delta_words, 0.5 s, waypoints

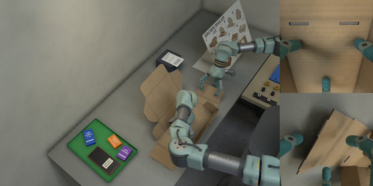R 303 1167 957, -23 92 -31, -55 -39 -74, 82, tips 0 -54 147, 41 23 146, -41 24 146. L 134 1191 731, 0 100 0, -99 0 11, 101, tips 0 62 147, 49 -29 146, -50 -29 146. Base. Camera 1208, -6 77 63, 100 8 0

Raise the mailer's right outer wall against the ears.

R left 30 down 1 near 39 tipnear 10 tipleft 7 close 6t500507499i499500501m500500501 L down 16 near 4 tipaway 0 open 8t500502500i504498501m495497501 B500500500
